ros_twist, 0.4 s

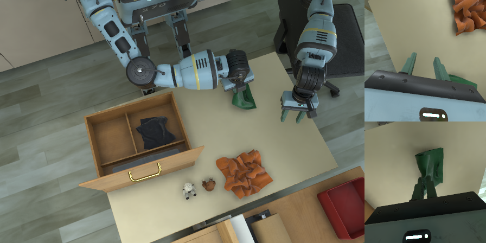R 470 151 884, 0 16 -99, 1 99 16, 9. L 658 279 912, 27 -12 -96, -43 -90 -1, 45. Base. Camera 902 -242 2017, -31 13 -94, 35 94 1

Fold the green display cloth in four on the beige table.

right_twist: {linear: {x: 0.009, y: -0.090, z: 0.105}, angular: {x: 0.07, y: 0.00, z: -0.02}}
right_gripper: {position: 0.004}
left_twist: {linear: {x: 0.000, y: 0.000, z: 0.000}, angular: {x: 0.00, y: 0.00, z: 0.00}}
left_gripper: {position: 0.045}
cmd_vel: {linear: {x: 0.000, y: 0.000}, angular: {z: 0.000}}
